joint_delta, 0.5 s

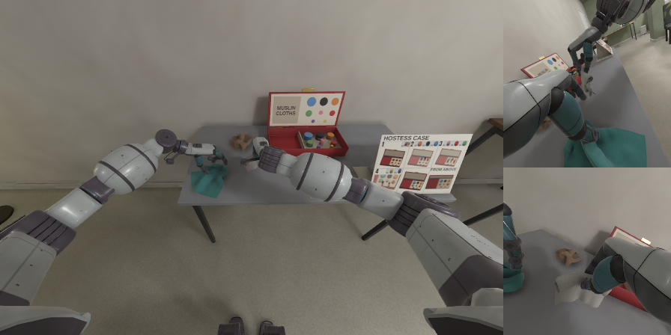R joints 59 35 -70 107 4 -65 77, 734 -21 148, 35 13 -93, 94 0 35, 0, tips 21 46 155, 25 67 156, 9 56 78. L joints 51 45 -48 84 107 -58 -57, 687 176 117, -3 -34 -94, -33 89 -32, 53, tips 22 -8 153, 22 -108 155, 9 -54 93. Torso joints 554. Base. Head 0 48. Camera 127 0 732, 67 0 -74, 0 -100 0

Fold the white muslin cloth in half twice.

R504482495439477548508500t501518494i502485495m500500500 L500500500500500500500501t500501500i500500500m500500500 B500500500 E500500
